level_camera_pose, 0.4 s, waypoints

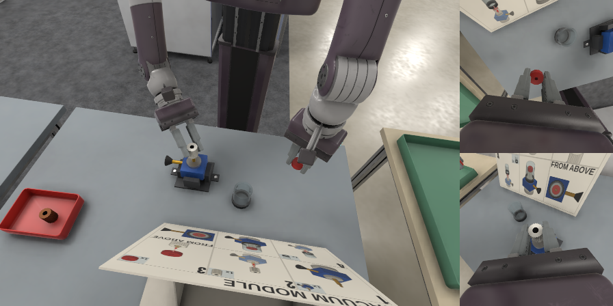R -67 495 355, 44 57 -69, -85 0 -53, 27. L 179 433 287, -1 100 0, -78 -1 63, 26. Base. Camera 1449, 5 82 58, 100 -6 0
R483624339544557431415500447027 L545608322499600500422499563026 B500500500

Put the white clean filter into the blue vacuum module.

R483627339544557430415500447021 L545608322499600500422499563000
